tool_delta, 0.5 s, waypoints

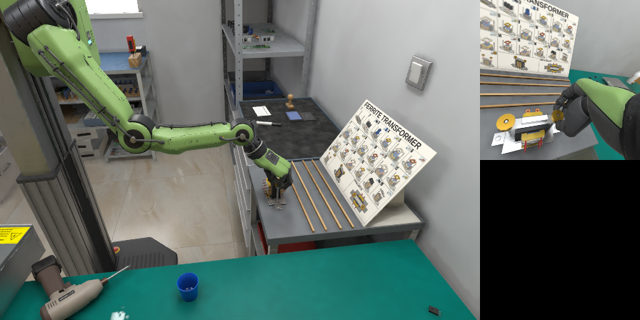R 117 578 763, 8 97 21, 91 1 -42, 12, tips 8 33 123, 25 61 125, 5 59 124, -10 43 55. Base. Camera 1519, 0 54 84, 100 1 0

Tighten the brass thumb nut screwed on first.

R502501499500500500508t499495500i498505500m500504500r500500500 B500500500
